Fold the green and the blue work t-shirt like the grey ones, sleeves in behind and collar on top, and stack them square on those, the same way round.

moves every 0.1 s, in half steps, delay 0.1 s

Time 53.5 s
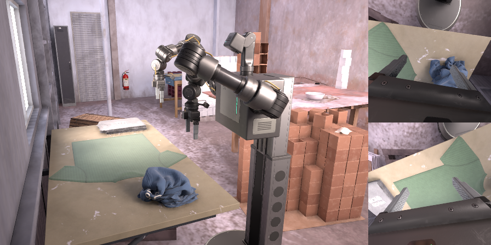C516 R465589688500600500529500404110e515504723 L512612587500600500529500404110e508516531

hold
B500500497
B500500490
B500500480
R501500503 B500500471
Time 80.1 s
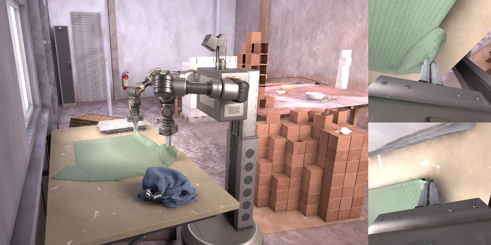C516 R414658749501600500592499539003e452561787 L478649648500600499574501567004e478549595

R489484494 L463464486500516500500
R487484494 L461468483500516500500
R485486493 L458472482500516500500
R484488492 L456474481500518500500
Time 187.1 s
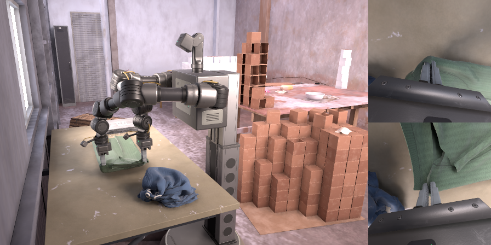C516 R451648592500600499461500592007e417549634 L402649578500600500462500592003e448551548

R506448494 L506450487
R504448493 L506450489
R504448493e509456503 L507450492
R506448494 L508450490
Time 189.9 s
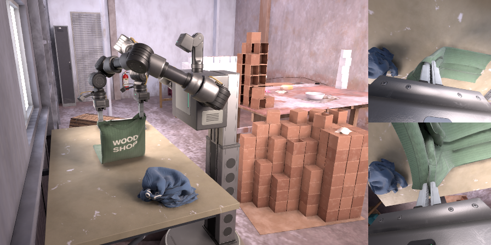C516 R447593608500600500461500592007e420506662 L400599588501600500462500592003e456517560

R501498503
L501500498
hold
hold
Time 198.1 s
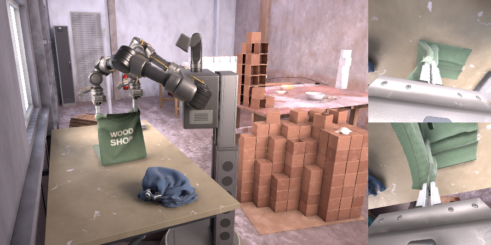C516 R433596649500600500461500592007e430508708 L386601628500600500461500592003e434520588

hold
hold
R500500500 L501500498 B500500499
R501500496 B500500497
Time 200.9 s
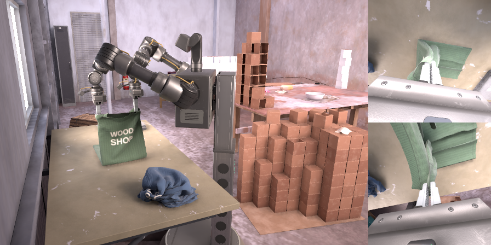C516 R433596649500600500462500592007e448508707 L386601629500600500462500592003e418517577

R501498496500498500500 L501498492
R501500498 L501500498
R500500500500500500500
hold
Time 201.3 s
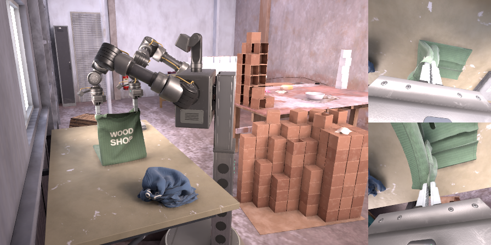C516 R433596648500600500461500592007e448508707 L386601627500600500461500592003e418517576

hold
hold
R492512523 L493512521
R483524545 L484524543
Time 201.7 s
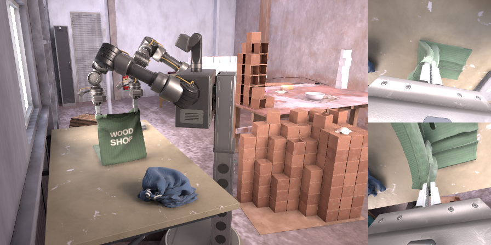C516 R433597649500600500461500592007e447509708 L385601628500600500461500592003e418517578

R477530556 L478530554
R477532558 L479532556
R479538556 L481536553
R478544554 L479542550
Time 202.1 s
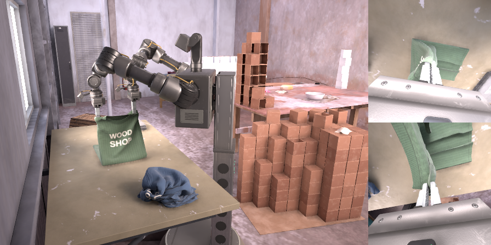C516 R428604661500600500461500592007e445514718 L381608640501600499461501592003e416524592

R477548556 L476546553
R478546554 L479544552
R488530536 L487528534
hold
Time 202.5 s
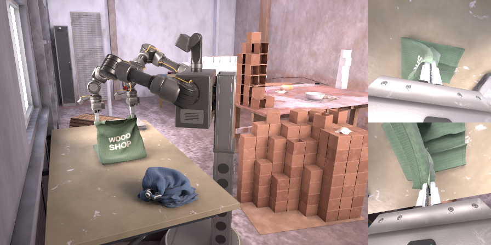C516 R423614672500600500461500592007e443520726 L377618650501600500461501592003e416532604

R503498497
hold
hold
hold
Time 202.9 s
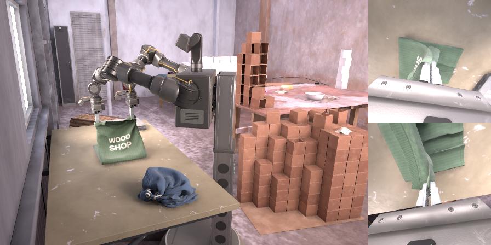C516 R423614672500600500461500592007e443520726 L376618650500600500461500592003e416532604

L499500504
R498500499 L499500502
hold
hold
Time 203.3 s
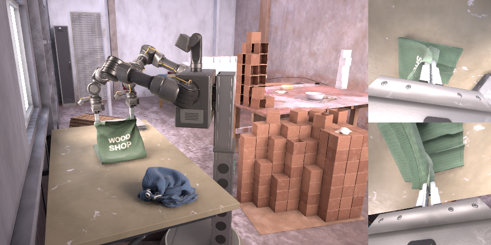C516 R423614673500600500461500592007e443520726 L376618651500600500461500592003e416532605

hold
hold
R500500500 L501500498 B500500499
R499500496 L500500494 B500500497
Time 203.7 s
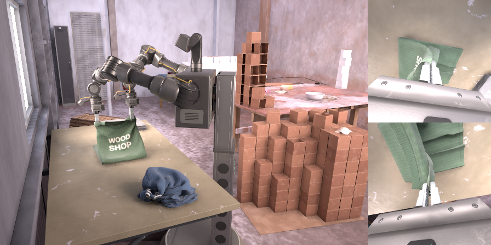C516 R423614673500600500461500592007e443520726 L376618651500600500461500592003e416532605

R500500494500498500500 L499498491500498500500 B500500494
R498498493 L499498489 B500500490
R497498491500498500500 L500500487500498500500 B500500487
R496500488500496500500 L500500481500496500500 B500500484
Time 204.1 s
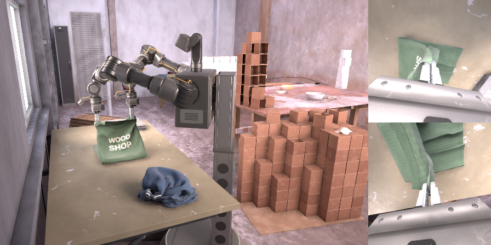C516 R423614673500600500462500593007e445520726 L376618652500600500462500593003e414532605

R495500484500494500500 L498500474500494500500 B500500482
R493500477500494500500 L496500467500494500500 B500500480
R492498472500494500500 L496500461500494500500 B500500479
R491498470500492500500 L497498459500492500500 B500500479
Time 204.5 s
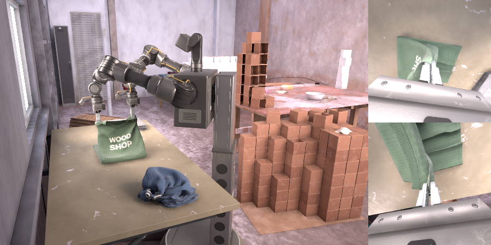C516 R423614675500600500464500593007e449521727 L376618655500600500464500593003e410531605

R491500470500492500500e494494466 L495498456500492500500 B500500478
R489500469500492500500 L497498453500492500500 B500500478
R490500467500492500500 L497500453500492500500 B500500479
R490500467500492500500 L496500454500492500500e495488456 B500500480
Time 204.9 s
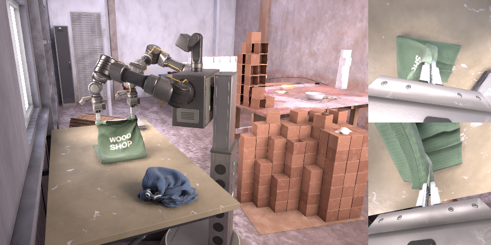C516 R424614676500600500464500593007e453520725 L377618655500600500464500593003e406530603

R489500469500492500500 L494500454500492500500e495490458 B500500482
R492498472500492500500 L495498458500492500500 B500500484
R492500472500492500500 L498500461500492500500 B500500487
R493500477500494500500 L497500465500494500500 B500500489
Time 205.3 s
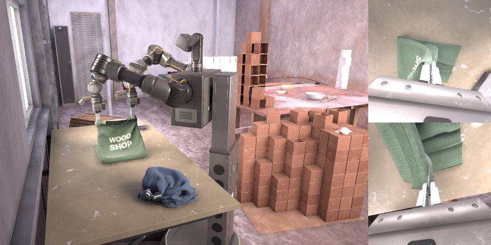C516 R423614675500600500463500593007e456521722 L376618654500600500463500593003e402529601

R494500479500494500500 L497500472500494500500 B500500493
R495498484 L499498479 B500500496
R496498488500496500500 L500498481500498500500
R499500491 L499500485500498500500
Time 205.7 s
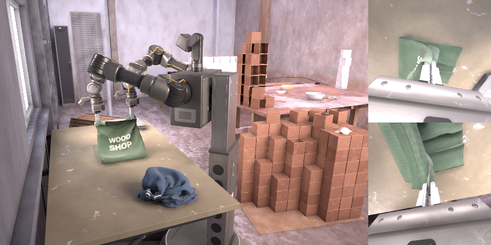C516 R423614673500600500462500592007e456521720 L376618651500600500462500592003e401529598

R500500494 L499500489500498500500
R499500496
hold
hold
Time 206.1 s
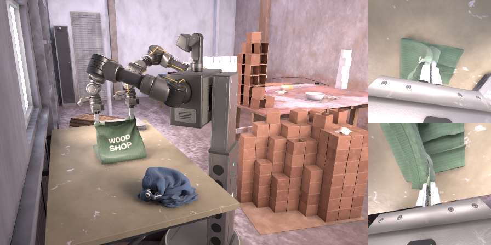C516 R422614671500600500461500592007e456521719 L376618650500600500461500592003e401529596

hold
hold
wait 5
R495516515 L496514513
R490532530 L491528528
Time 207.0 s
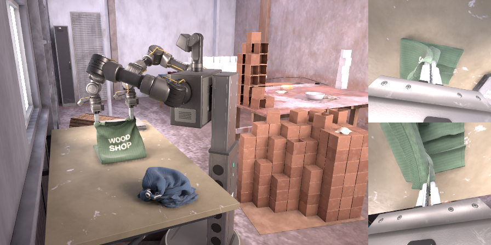C516 R422614672500600500461500592007e456522720 L376618650500600500461500592003e401530598

R488538536 L488536536
R487538538 L487534538
R491536535 L489534534
R491536533 L488532530
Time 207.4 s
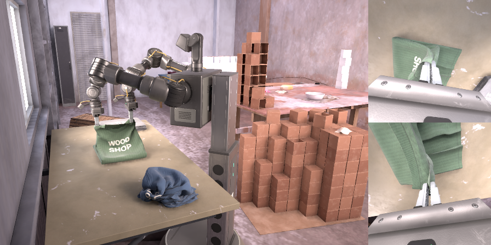C516 R419623680501600500461500592007e454527725 L373626658501600500461500592003e401536607

R490540530 L489536528
R488544530 L488540530
R488544530 L489542528499500502500
R490546530 L489542528
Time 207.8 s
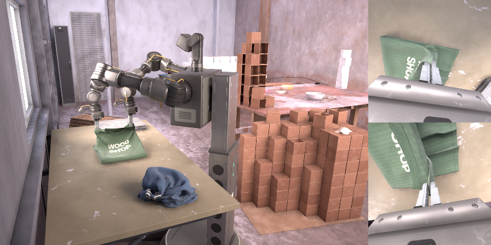C516 R417632686501600500461500592007e453534728 L371634664501600500461500592003e401543615

R489544528 L489540528
R489544526 L489540526
R491542522 L491538522
R493540521 L492536518
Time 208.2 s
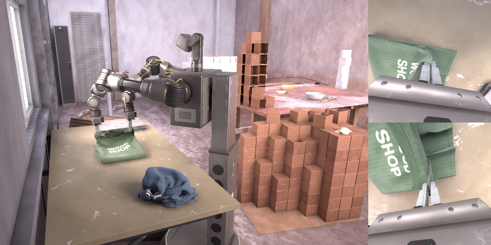C516 R415642692501600500461500592007e452541731 L368643670500600500461500592003e403551624

R494538517 L492534518
R492538516 L492534516
R494540519 L494536517
R494536517 L494534517
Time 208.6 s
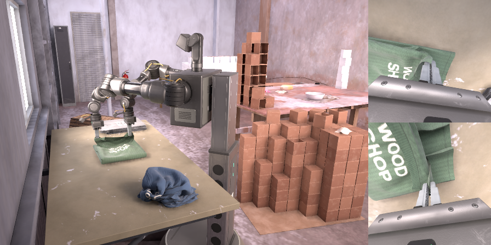C516 R413650696500600500461500592007e451548732 L367651673500600500461500592003e406559631

R496522511 L494520511
hold
hold
hold
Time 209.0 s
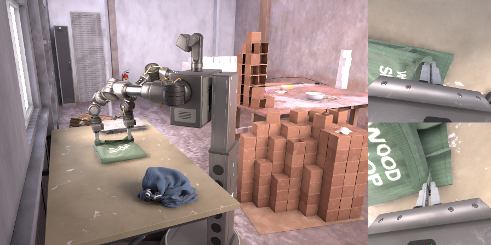C516 R412654698500600500461500592007e451550732 L366655676500600500461500592003e408562633

hold
hold
L501500498
R503500499
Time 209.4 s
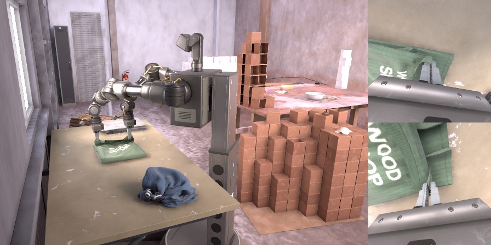C516 R412654698500600500461500592007e451550732 L366655675500600500461500592003e407562633

L501500498
R501500498
hold
hold
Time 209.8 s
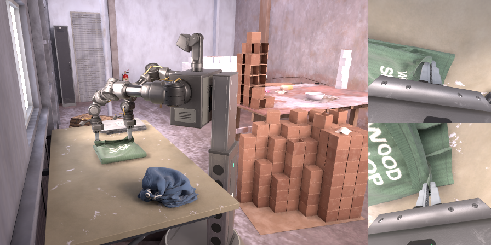C516 R412654698500600500461500592007e451550732 L366655675500600500461500592003e407562633

R499506502499502502505 L499504502502500501510
R499512504501502503521 L499508502504502501526
R498512506 L499510504504502501500
R496510507500500500522 L497510508506500502519
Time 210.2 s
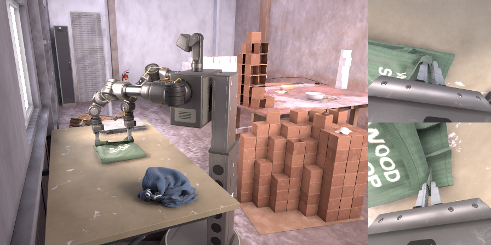C516 R412656698499600500462499592023e451551732 L366656676499600502462498592026e407563632

R489508515 L496508520511500504500
R485506527 L492506531515500507500
R484504530 L491504535515500507500
R483502532e504510514 L491502535515500505500
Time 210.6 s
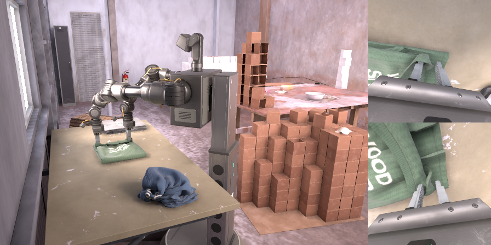C516 R409658703499600500462500592030e451553734 L364658681495599511462488592030e406564629

R484502530e504516514 L491502533515500505500
R484502530e502508507 L489502532516500508500
R483502532506500502500e499500502 L488502536516500508500
R482500534509500503500e499504497 L488502536516500508500
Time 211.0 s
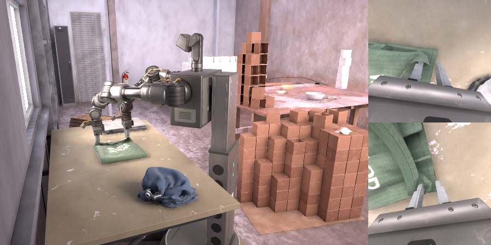C516 R405658710499600501462498592030e451555735 L362658689491597522463476590030e405566628

R484500535511500506500e500506500 L487500538516500508500
R484498537511500506500e501510503 L486498535517500506500
R487492527509500503500 L489492528513500504500
R492486518508500503500 L492484518509500505500
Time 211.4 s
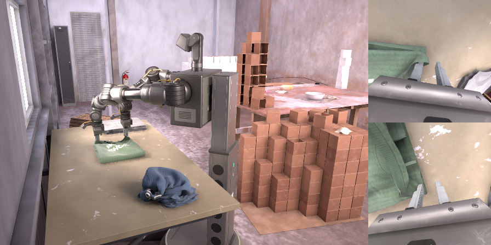C516 R402658717496600509462490592030e451556735 L359658696487593533464464586030e405569627

R493478515508500503500 L494476517509500505500
R496476513506500502500 L496476513
R499472504 L501472503500500500500
R503468497 L506468489496500499500
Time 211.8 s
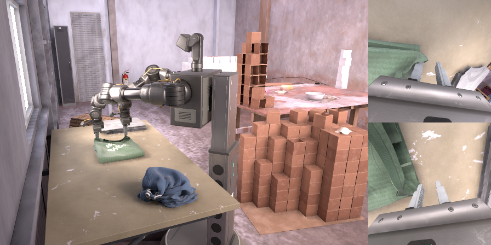C516 R401652720495599513462486591030e452552735 L358652698485592536465461585030e404566626

R505464491498500499500 L508464482493500496500
R504462487496500499500 L507462479493500496500
R506464487 L508464482492500497500
R506464489498500499500 L508464482491500497500
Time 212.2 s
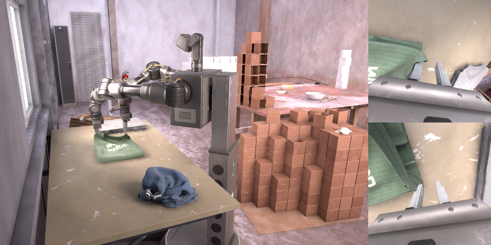C516 R402645718495599511462488592030e453546736 L360645694487594532464466587030e403559623

R503464491496500499500 L508462484491500495500
R503462491 L508464482493500496500
R506464489498500499500 L508464482492500497500
R506466489498500499500 L508466482492500497500
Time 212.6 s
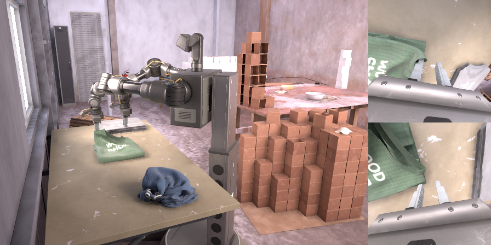C516 R403637715495599509462490592030e454541737 L362637690489596526463472588030e403552622

R503478492 L506478489
hold
hold
hold
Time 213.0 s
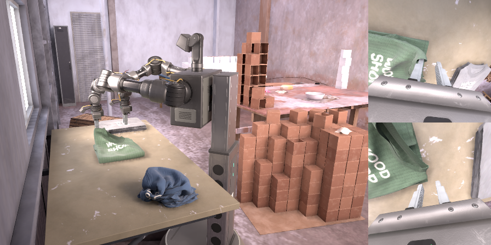C516 R403634714496600508462491592030e455539737 L362634689490597524463474589030e403549622

hold
R502500501
L502498501
hold
hold
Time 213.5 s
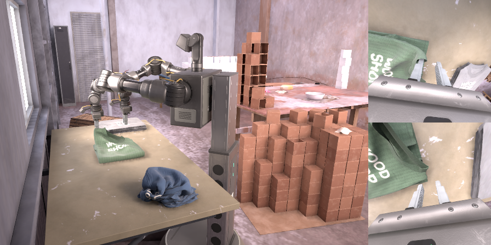C516 R403634715496600508462491592030e455539737 L362634689490597524463474589030e403549622

hold
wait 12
R506498502 L497512501
R509496503499500497500 L492526504
R511494506 L492532506
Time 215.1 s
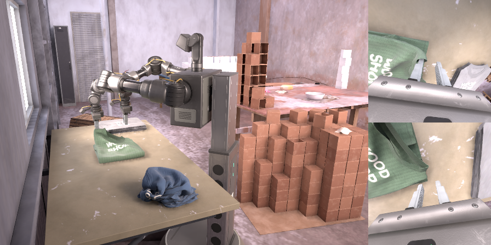C516 R404634715496600508462491592030e455539738 L362637689490597524463474589030e403552623

R509496505 L492530506
R511496504 L492530504502500501500
R513496504 L492528504
R515496505 L493530502502500501500
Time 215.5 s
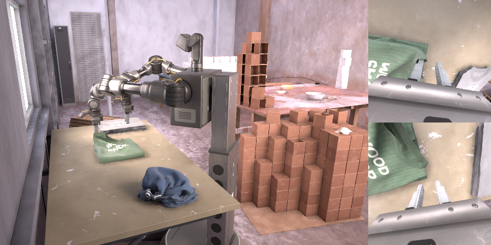C516 R406633716497600508462491592030e456538740 L360643691490596525463473589030e404557626

R519496506 L494530504
R522496509 L495532503502500501500
R522496509 L495532503
R521496507 L494532500501500503500
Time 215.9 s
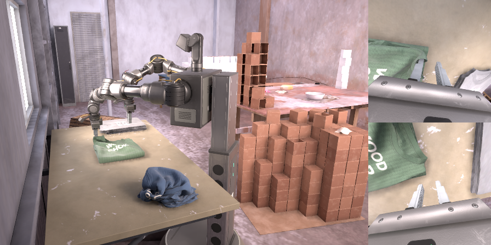C516 R411632718497600508461491592030e458536745 L359650691490596526463472589030e405563628

R521496507 L497528501
R516496508 L506516500498500499500
R513498506 L515504501494500498500
R511500504 L519496500494500498500
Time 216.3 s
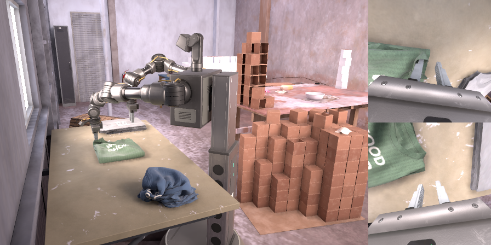C516 R414631719497600508461492592030e460535748 L359654691490596524463474589030e406566629

R511500504 L521494501494500498500
R511500504 L521492499492500497500
R511500504 L523488501491500495500
R511500504 L525486502491500495500
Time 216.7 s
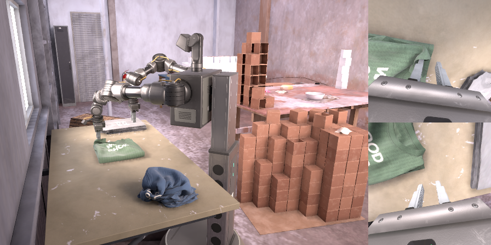C516 R417631720497600508462491592030e462535750 L364653691492598519462479590030e407563632

R509500503 L524486504492500497500
R506500500 L519480500492500497500
R503498497 L514474496491500495500
R502498494 L510474495491500495500
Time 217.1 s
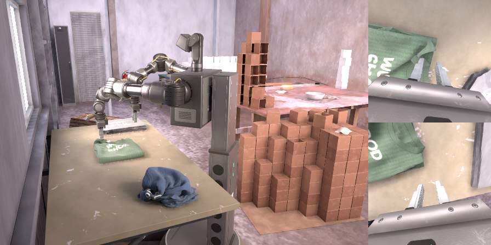C516 R418631720497600508462492592030e462535751 L368648691495599513462486591030e409560635

R502500494 L510474495491500497500
R504500495 L507474492492500497500
R504500495 L503476491494500498500
L501478485496500499500
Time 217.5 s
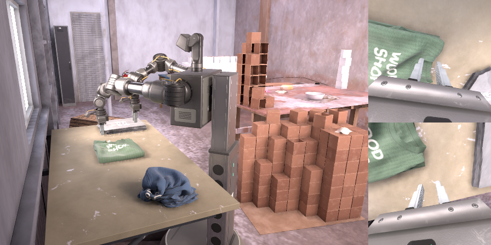C516 R419631719497600508462492592030e462535750 L370643690497600508462492592030e410556638

R499500496 L500478487496500499500
R501500496 L500478487495500496500
R501500496 L501478490
R503500499 L503486492498500499500
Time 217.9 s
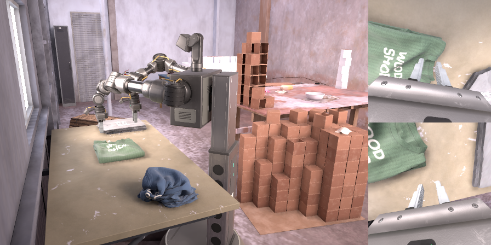C516 R419631719497600508461492592030e462535750 L370638687498600505462495592030e410553637

hold
hold
hold
B500500498
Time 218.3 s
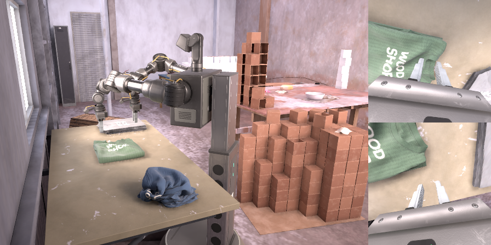C516 R419631718497600508461492592030e462535750 L370638687498600505462495592030e410552637

B500500488
B500500472
L503498505 B500500457
R504500506 B500500453
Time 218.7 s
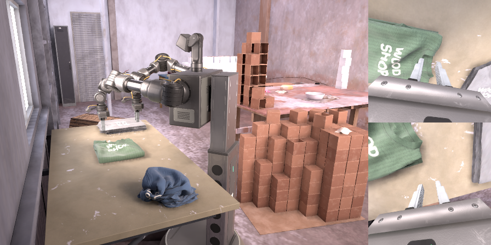C516 R425631726498600508468491595030e470535755 L374638699499600505469495595030e411552646

B500500461
B500500480
R496498492 L496500492
R492498491
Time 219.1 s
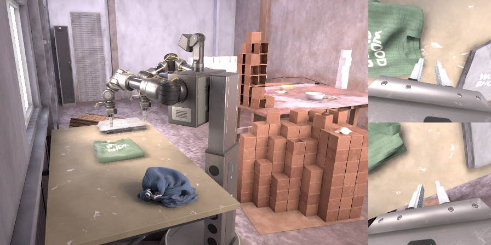C516 R433631735498600508476492597030e480535760 L380637711499600505476495597030e412552656

hold
L501500503
hold
hold
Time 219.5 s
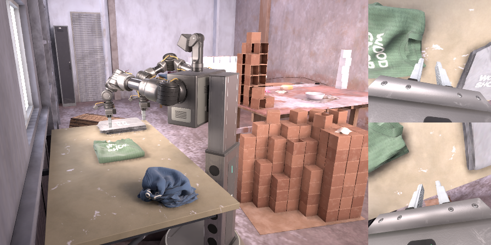C516 R432631734498600508475492597030e479535759 L379637711499600505476495597030e412552655

hold
hold
hold
R497500497500516500500 L496500492500498500503
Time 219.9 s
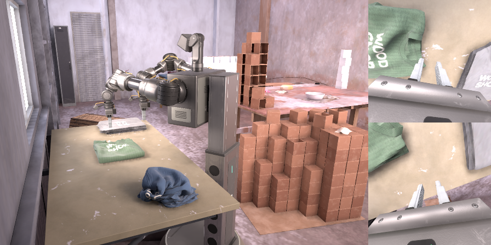C516 R432631734498600508475492597030e479535759 L379638710499600505476495597030e411552655

R492502491497532501503 L490500484498496499505
R489502488497536501500 L486498479498496499500
R489502488497538501500 L485500476
R489502488497538501500 L486500479500496500500
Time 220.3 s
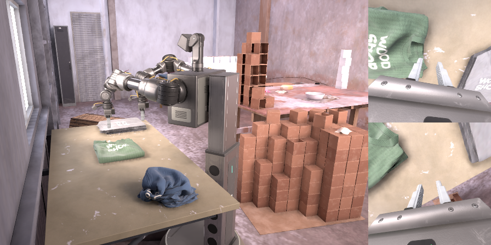C516 R430632732499600507501493600033e477537758 L376638706499600504473496596035e409552652

R491502489497536501500 L488500479498496499505
R491502489497536501500 L488498479498496499500
R489502488499536502504 L488498479498496499500
R489502488499538502500 L486500479498496499500
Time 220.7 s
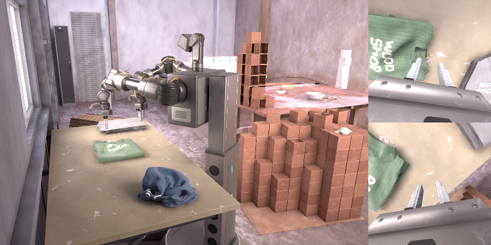C516 R428632730500600505529495596033e475540756 L373637702500600503470497595040e407551649

R491502489497538501506e493498489 L486500479500496500505
R489502488497536501500 L486500479500496500500
R489502488497536501500 L488498479498496499500
R491504489497536501500 L488500479498496499500
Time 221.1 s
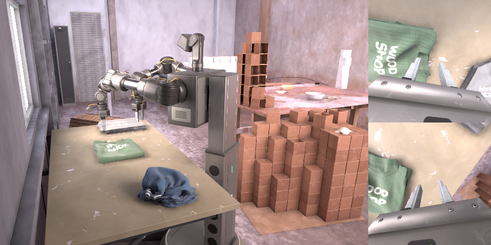C516 R425633727500600504555497584039e474541754 L370638697500600502467498594045e404551645

R490502491497536501500e494492487 L487500481498496499505
R489502490497536501500e492490485 L487500481498496499500
R489500488497538501504 L486498479499496502500
R489502488497538501500 L487500477499496502500
